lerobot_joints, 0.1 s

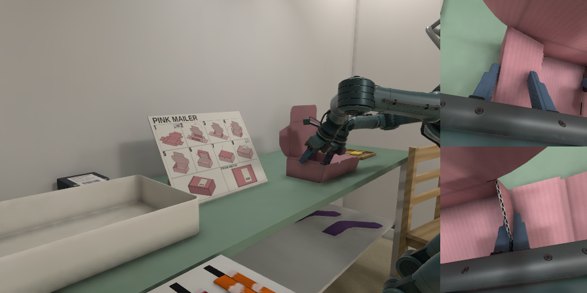R joints 76 20 -85 94 55 -87 81, 518 -43 18, 38 -4 -93, -12 -99 0, 2. L joints 103 50 -113 118 56 -55 77, 514 166 81, 59 -15 -79, -12 -99 10, 45. Torso joints 308. Base. Camera -1 1288 331, 64 -75 -17, -76 -65 0
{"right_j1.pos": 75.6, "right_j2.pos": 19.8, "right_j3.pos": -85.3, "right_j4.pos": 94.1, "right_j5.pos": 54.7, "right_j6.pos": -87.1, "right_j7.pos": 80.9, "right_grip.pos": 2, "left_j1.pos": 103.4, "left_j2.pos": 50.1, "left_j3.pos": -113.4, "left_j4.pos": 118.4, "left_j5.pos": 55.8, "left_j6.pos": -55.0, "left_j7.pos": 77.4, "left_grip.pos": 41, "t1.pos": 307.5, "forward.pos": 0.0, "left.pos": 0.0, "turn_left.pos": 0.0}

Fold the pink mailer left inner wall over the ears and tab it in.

{"right_j1.pos": 75.6, "right_j2.pos": 19.7, "right_j3.pos": -85.4, "right_j4.pos": 93.5, "right_j5.pos": 54.8, "right_j6.pos": -86.9, "right_j7.pos": 80.3, "right_grip.pos": 0, "left_j1.pos": 103.3, "left_j2.pos": 48.6, "left_j3.pos": -113.4, "left_j4.pos": 117.5, "left_j5.pos": 56.2, "left_j6.pos": -56.5, "left_j7.pos": 76.7, "left_grip.pos": 54, "t1.pos": 306.1, "forward.pos": 0.1, "left.pos": 0.1, "turn_left.pos": 0.0}
